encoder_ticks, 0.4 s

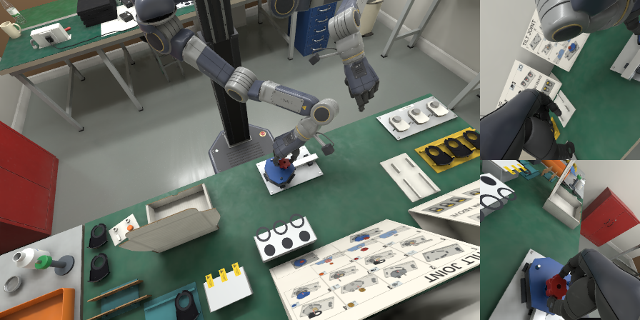R joints -43 65 17 28 -45 -115 124, 519 31 75, 0 0 -100, -11 -99 0, 20, tips 16 22 124, 15 70 126, 7 44 66, -10 42 59, -22 41 53. L joints 73 88 -87 119 54 -72 32, 470 310 208, 7 34 -94, -98 20 0, 32, tips 15 -15 124, 15 -79 125, 6 -44 74, -10 -40 66, -21 -39 60. Torso joints 581. Base. Camera 869 -184 778, -51 9 -85, 34 93 -11
1554,2784,2246,2371,1532,739,3465,20,16,22,124,15,70,126,7,44,66,-10,42,59,-22,41,53,2879,3054,1057,3398,2657,1224,2412,32,15,-15,124,15,-79,125,6,-44,74,-10,-40,66,-21,-39,60,581,0,0,2048

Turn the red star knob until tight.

1524,2648,2170,2613,1523,794,3153,30,15,16,124,15,79,126,7,44,71,-10,42,61,-22,41,55,2878,3055,1058,3398,2659,1223,2412,31,15,-15,124,15,-79,125,6,-44,74,-10,-40,65,-21,-39,60,580,0,0,2048
